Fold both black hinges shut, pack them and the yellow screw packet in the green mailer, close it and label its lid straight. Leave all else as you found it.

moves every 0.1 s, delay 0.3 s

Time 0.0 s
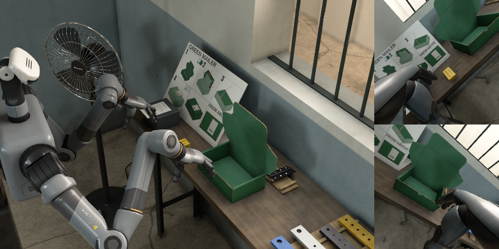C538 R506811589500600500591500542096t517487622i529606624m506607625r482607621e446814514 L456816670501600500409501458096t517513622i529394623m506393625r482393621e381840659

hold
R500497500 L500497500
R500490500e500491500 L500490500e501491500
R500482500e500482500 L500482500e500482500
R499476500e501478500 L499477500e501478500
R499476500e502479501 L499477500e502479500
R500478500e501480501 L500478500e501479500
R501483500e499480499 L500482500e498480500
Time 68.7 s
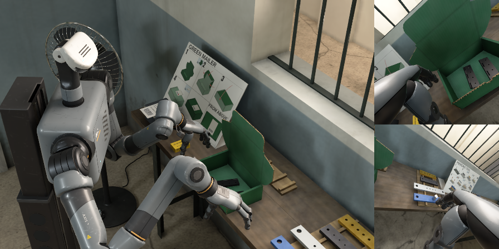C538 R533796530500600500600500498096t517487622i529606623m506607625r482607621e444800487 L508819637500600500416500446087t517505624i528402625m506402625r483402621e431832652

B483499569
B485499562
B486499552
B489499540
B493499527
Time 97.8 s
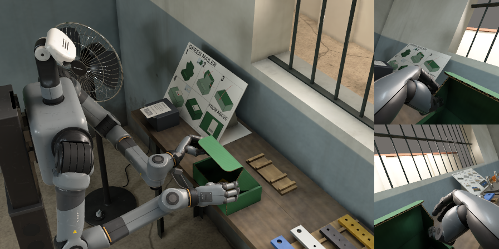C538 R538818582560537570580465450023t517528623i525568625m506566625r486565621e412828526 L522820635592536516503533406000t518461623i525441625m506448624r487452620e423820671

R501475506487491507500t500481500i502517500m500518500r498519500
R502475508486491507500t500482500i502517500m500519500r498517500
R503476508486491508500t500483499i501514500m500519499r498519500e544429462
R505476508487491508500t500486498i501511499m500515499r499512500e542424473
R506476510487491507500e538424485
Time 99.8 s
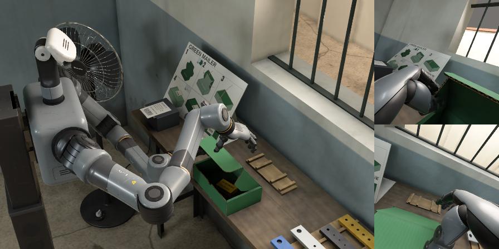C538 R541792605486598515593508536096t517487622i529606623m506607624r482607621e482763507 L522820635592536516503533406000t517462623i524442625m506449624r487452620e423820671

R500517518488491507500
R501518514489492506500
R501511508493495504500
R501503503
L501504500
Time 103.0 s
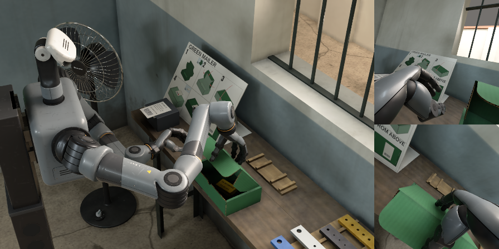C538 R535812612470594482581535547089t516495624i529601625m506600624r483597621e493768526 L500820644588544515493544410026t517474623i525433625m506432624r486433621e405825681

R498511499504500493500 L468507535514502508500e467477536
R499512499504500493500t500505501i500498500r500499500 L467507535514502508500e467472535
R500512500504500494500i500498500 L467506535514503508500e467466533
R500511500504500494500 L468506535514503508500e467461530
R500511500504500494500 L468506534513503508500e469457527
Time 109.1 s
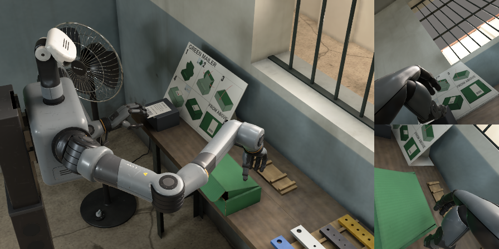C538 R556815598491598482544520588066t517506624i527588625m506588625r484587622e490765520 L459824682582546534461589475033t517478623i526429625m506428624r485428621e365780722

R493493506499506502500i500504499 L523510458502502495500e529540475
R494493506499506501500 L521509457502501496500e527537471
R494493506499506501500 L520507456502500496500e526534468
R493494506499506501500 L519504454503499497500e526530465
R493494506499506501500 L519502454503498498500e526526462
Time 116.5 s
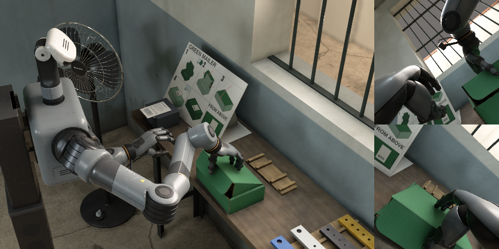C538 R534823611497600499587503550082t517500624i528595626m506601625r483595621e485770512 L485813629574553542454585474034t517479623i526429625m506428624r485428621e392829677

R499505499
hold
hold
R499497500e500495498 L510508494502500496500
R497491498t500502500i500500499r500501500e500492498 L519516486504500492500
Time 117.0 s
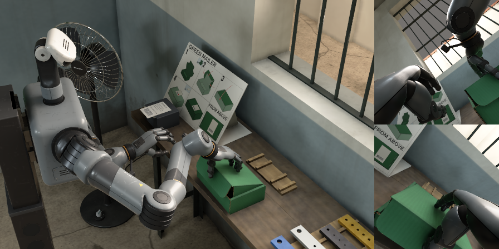C538 R533825611505600503586494550081t516500625i528594626m506600625r483594621e483772510 L485813629574553542454585474034t517479623i526429625m506428624r485428621e392829677

R497483497t500497500i500503500r500503500e499489496 L522519483505500491500
R496475497t500494499i500501499m500498500r500497500e499485495 L522519484505500491500
R496467499499500502500i500497500m500492500r500495500 L521518485505501491500
R497460501498500503500t501496499i499492500m500489500 L521518485505501492500
R499457501498501504500t501503500i500500501m500500499r500499500 L522519485505501492500
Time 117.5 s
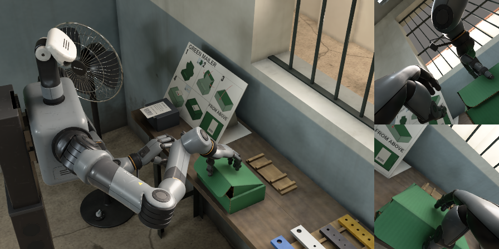C538 R532822610505600503586495550080t516501625i528595625m506600625r483595621e482769509 L492818624578544545462590478034t517479623i526429625m506428624r485428621e398829674

R500460500498501504500t501516501i500495501m500499500r500499500 L520517485504501492500
R500475500498500503500t500504500i500498499m500497500r500498500 L512510491502501495500
Rt500502499i500501499m500495500
Rt499499499i500501499m500496500r500498500 L500500500
Ri500499500m500498500 L499500500
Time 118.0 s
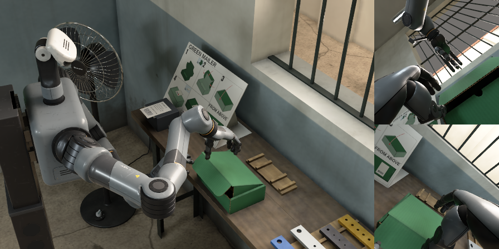C538 R531801610500600500587500549076t517500624i528592626m506594624r483591621e484759509 L504827616584525547478597488034t517479623i526429625m506428624r485428621e410828664

Rt500507500i500495500m500497500
Rt501519500i499488500m500493500
R501500499t500503500i500499500m500499500
R501500499t500496500m500502500
R501500500
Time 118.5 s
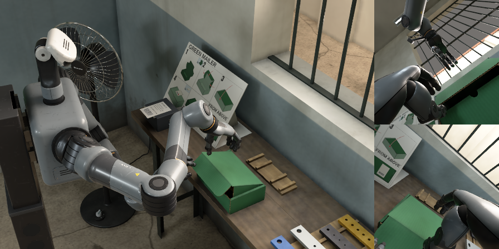C538 R531799610498600499587502549067t517505624i527588625m506588625r484588621e484758510 L505828615585524547479597488034t517479623i526429625m506428624r485428621e410828663

Ri500503500
hold
hold
L509496505501499499500
L517493510
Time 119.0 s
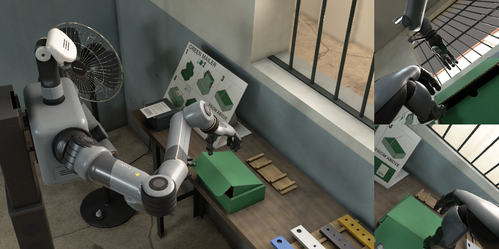C538 R531799609498600499587502549065t517506624i527588625m506588625r484588621e484758510 L505828615585524547479597488034t517479623i526429625m506428624r485428621e410828664

L521492512501500498500
L520491511
L512482507500500501500
L505473504499500503500
L504470503
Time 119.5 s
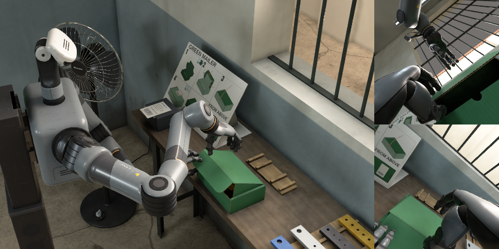C538 R531799609498600499587502549065t517506624i527588625m506588625r484588621e484758510 L512825619585521548481598489034t517479623i526429625m506428624r485428621e414826664

L507471504
L509475505e509494506
L508481504
L498497499499500501500
L487512493497500503500
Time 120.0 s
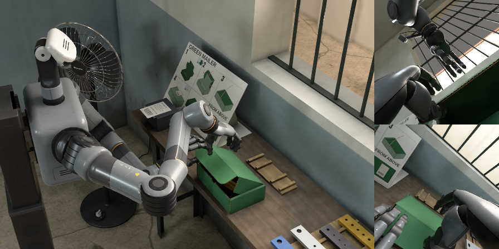C538 R531799609498600499587502549065t517506624i527588625m506588625r484588621e484758510 L517811621584524548479597488034t517479623i526429625m506428624r485428621e416824667

L479515488497500505500
L476509488497501508500t500498500i500503500m500502500r500503500
L478495497499505511500t500495500i499506500m500505500r500505500
L482481509501509512500
L488475519502511513500t500496500i499506500m500505500r500505500
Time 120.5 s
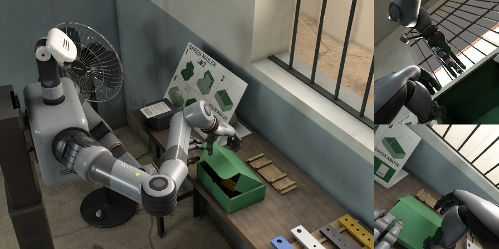C538 R531799609498600499587502549065t517506624i527588625m506588625r484588621e484758510 L511813618583531546473595485034t517479623i526429625m506428624r485428621e415825667

L495476523502511513500t500497500i499506500m500505500r500505500e488494532
L506481525502511513500t500497500i499506499m500505500r500505500
L515487525503512513500t500497500i499506499m500505500r500505500
L521492525503512513500t500497500i500504500m500505500r500505500
L524495524502511513500t500496500m500505500r500505500
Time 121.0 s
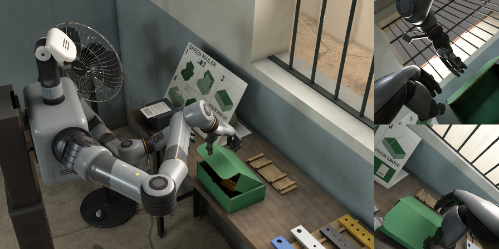C538 R531799610498600499587502549065t517506624i527588625m506588625r484588621e484758510 L505803626580550533448585494020t517473623i525438625m506436624r486436621e405826678

L526498521501511513500t500496500e513481524
L529500519501512513500t500496500e517477525
L531501517501512513500t500496500e519475523
L531502516501511513500t499500500i500501500e521473520
R500500500 L532505514502511513500t500495499i500504499m500502500e523470518
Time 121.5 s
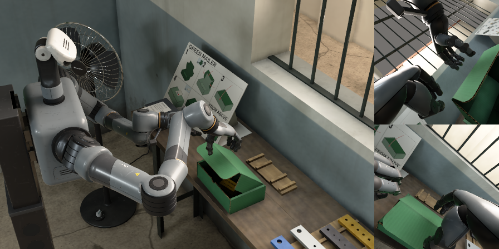C538 R531799610498600499587502549065t517506624i527588625m506588625r484588621e484758510 L517801638570569518429570512009t517468623i524442625m506442624r486443621e408818692

L532507511501511513500t500499500i500501500m500501500
L532509508501511514500t501496499i500502499
L532511505501512514500t500500501i500498500m500499500
L531515503500512514500
L529518500500511514500
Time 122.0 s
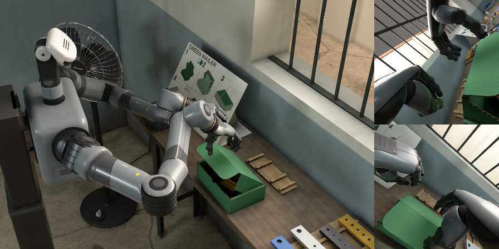C538 R531799610498600499587502549065t517506624i527588625m506588625r484588621e484758510 L534804644554584506419550531003t517464623i524445624m506444624r487443621e420803703

L527521497501511513500
L525523495501511513500
L522525494500511514500
L520526494500511514500
L518526493501511513500
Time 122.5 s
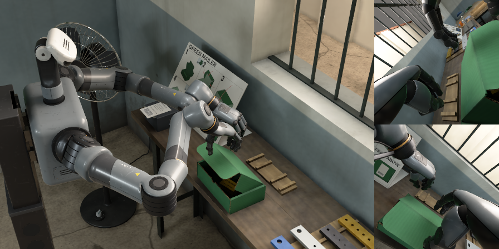C538 R531799610498600499587502549065t517506624i527588625m506588625r484588621e484758510 L549814643531595498418527551005t517464624i524443624m506443624r487443621e436786702

L516526492501510512500
L512527488500507508500
L507530484
L503523488
L500512493
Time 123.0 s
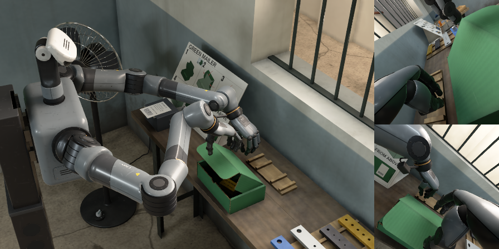C538 R531799610498600499587502549065t517506624i527588625m506588625r484588621e484758510 L559828639506600495426508567005t517464624i524443624m506443625r487443621e452777683

L498504498
L499501499
L500500500
hold
R500501500
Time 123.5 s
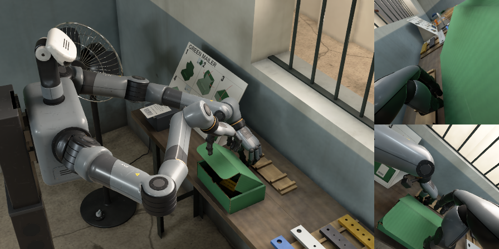C538 R531799610498600499587502549065t517506624i527588625m506588625r484588621e484758510 L560837634505600495427507568005t517464624i524443624m506443625r487443621e455779672

R500507500 L499499499
R500516500 L497498497
R500521501 L497497495
R501522501 L497497495
R500516500502500498500 L497498496
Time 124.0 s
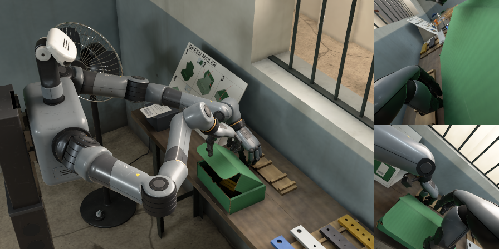C538 R531801610498600499587502549065t517506624i527588625m506588625r484588621e484759510 L559837633505600495427507568005t517464624i524443624m506443625r487443621e455779673

R499509499503500494500
R499505499504500492500
R498505499504500493500
R499507499504500493500t500499500
R500507500504500493500
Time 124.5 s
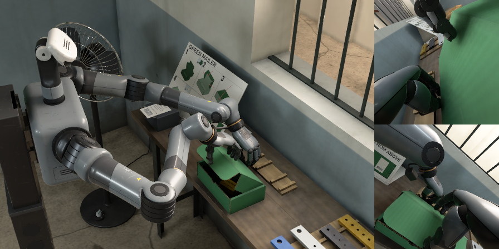C538 R532810610504600502587495549066t517506624i527588625m506588625r484588621e483763509 L558836632505600495427507568004t516464624i524443624m506443625r487443621e454780675

R500507500503500494500e495504494
R500507500503500495500 Lt501500499
R501508501503500496500
R502508502502500497500
R504508502
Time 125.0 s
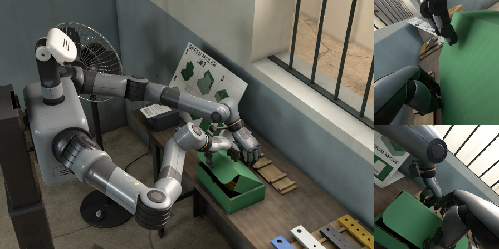C538 R532813610516598509585481548067t517505624i527588625m506588625r484588621e480767505 L558836632505600495427507568004t516464624i524443624m506443625r487443621e454780675

R504508502501500499500t500502500
R505508503500500500500 Lt501500501
R505508503499500501500
R506508503499500502500t500503500
R506509503499500502500
